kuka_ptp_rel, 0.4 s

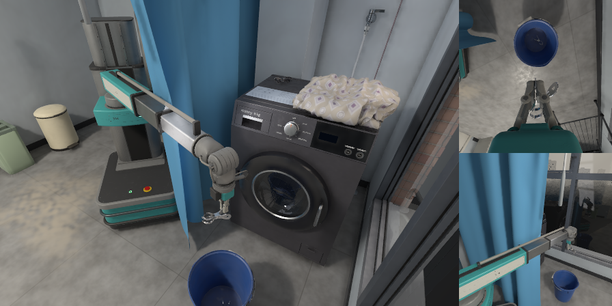R joints -26 182 200 0 -90 -87, 824 384 680, 0 0 -100, 92 40 0, 1. Torso joints 375. Camera 1363 263 1292, -79 20 -57, 24 97 1

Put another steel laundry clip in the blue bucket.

GRIP(0.0)
SET_torso({t1 -40.0})
